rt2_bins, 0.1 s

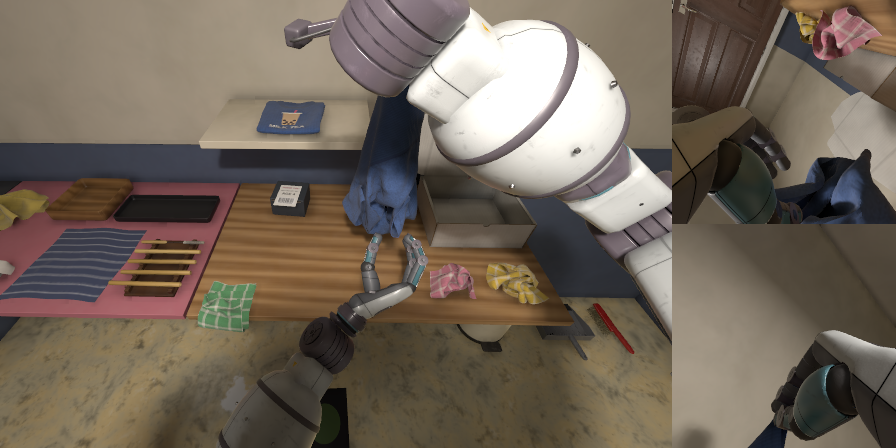R 692 -100 1440, 81 -25 -52, 50 -15 85, 0, tips 20 50 153, 29 61 154, 6 60 154. L 619 -124 1022, 86 -11 51, 13 99 1, 44, tips 21 -26 153, 30 -91 155, 6 -90 154. Base. Head 0 43. Camera 164 0 1504, 73 0 -68, 0 -100 0

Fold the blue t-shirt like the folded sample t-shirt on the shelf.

0 128 128 128 128 128 128 255 128 128 128 128 128 128 128 128 128 133 125 131 128 128 128 160 128 128 128 128 128 128 128 128 128 128 128 128 128 128
